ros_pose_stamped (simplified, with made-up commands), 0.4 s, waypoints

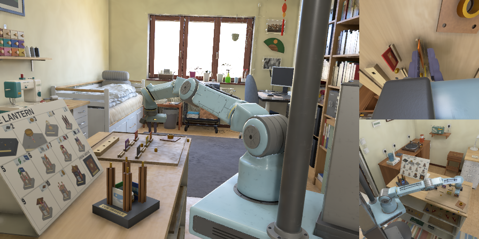R 743 -312 63, 9 -17 -98, -89 -47 0, 16. Base. Camera -179 821 413, 54 -82 -19, -83 -56 4
pose: {position: {x: 0.7429, y: -0.3121, z: 0.0631}, orientation: {x: 0.852, y: -0.515, z: 0.083, w: 0.051}}
gripper: {position: 0.0160}
base: {forward: 0.0000, left: 0.0000, turn_left: 0.000}

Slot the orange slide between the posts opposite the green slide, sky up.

gripper: {position: 0.0000}
base: {forward: 0.0000, left: 0.0002, turn_left: 0.000}
